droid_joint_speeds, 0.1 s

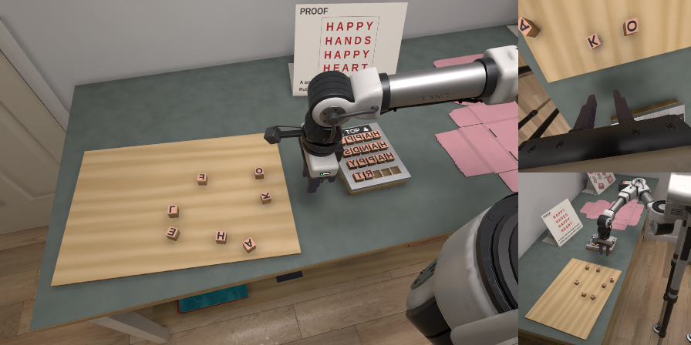R joints 65 100 -97 140 -89 78 -9, 553 23 81, 0 0 -100, 99 -13 0, 31. Torso joints 662. Base. Camera 244 208 612, 55 -13 -83, -24 -97 0

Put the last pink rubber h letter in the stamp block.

[-0.75, -0.05, 0.01, 0.03, -0.01, -0.01, 1.00, 0.72, 0.001, 0.000, 0.000, 0.00]
